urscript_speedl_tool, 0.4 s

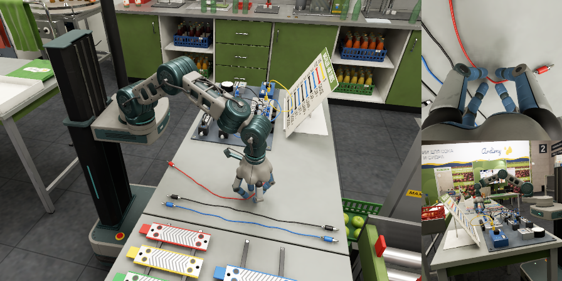R 136 709 685, 6 99 8, 98 -7 18, 29, tips 0 -24 157, 23 0 157, 0 24 157, -24 0 157. Base. Camera 1584, 0 59 81, 100 1 0

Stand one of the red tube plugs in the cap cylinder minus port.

speedl(in_tool([0.000, 0.000, 0.000, 0.00, 0.00, 0.00]), a=5)
rq_move(227)
set_thumb([0.000, 0.017, -0.005])
set_index([-0.030, 0.000, -0.010])
set_middle([0.000, -0.025, -0.009])
set_ring([0.023, 0.000, -0.008])
set_base([0.000, 0.000, 0.000])
